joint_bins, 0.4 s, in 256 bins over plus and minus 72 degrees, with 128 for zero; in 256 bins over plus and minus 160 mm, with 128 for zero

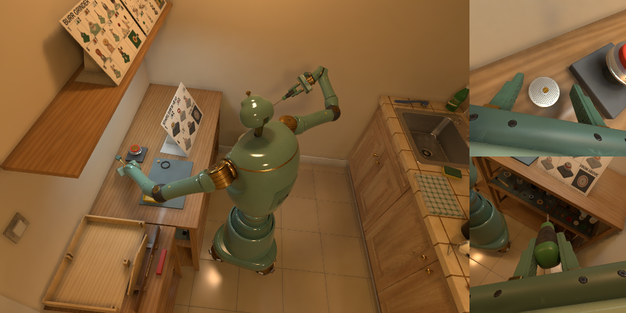R joints 104 114 -78 84 -86 125 -149, 281 -568 1109, 39 67 -63, 91 -21 35, 29. L joints 57 46 -55 55 -125 31 -5, 698 450 800, 75 -3 -66, -4 -100 1, 72. Torso joints 287. Camera -435 762 2195, 41 -49 -77, -70 -71 7

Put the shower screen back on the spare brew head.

128 128 128 128 128 128 128 0 127 126 128 124 131 126 125 167 128
